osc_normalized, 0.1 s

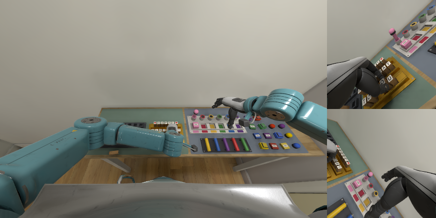R 399 -272 202, 0 -1 -100, 96 30 0, 96, tips 15 -12 123, 21 106 124, 4 106 125. L 351 -47 61, 0 0 -100, -100 -1 0, 4, tips 15 -33 124, 16 -59 125, 7 -45 63. Base. Head 0 53. Camera 115 0 625, 61 0 -80, 0 -100 0

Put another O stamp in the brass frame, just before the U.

[0.000, 0.000, 0.000, 0.000, 0.000, 0.000, -1.00, 0.000, 0.000, 0.000, 0.000, 0.000, 0.000, 0.000, 0.000, 0.000, 0.000, 0.000, -0.017, 0.000, 0.000, 0.000, 1.00, 0.000, 0.000, 0.000, 0.000, 0.000, 0.000, 0.000, 0.000, 0.000, 0.000, 0.000, 0.000, 0.000, 0.000]
